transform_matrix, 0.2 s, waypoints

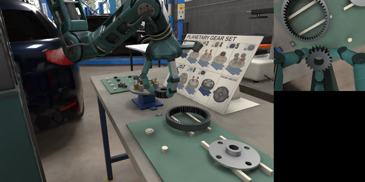R 306 -279 133, 0 0 -100, -93 -38 0, 46, tips 0 -31 152, 26 15 152, -28 16 151. Base. Camera -18 -715 318, 45 83 -32, 87 -49 -5
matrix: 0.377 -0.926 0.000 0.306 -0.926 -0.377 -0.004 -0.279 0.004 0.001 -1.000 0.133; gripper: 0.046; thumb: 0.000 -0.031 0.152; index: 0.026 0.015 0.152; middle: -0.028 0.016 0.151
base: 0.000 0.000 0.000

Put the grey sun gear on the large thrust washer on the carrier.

matrix: 0.384 -0.923 0.000 0.353 -0.923 -0.384 0.002 -0.142 -0.002 -0.001 -1.000 0.151; gripper: 0.031; thumb: 0.000 -0.005 0.140; index: -0.004 -0.002 0.134; middle: 0.002 -0.003 0.134
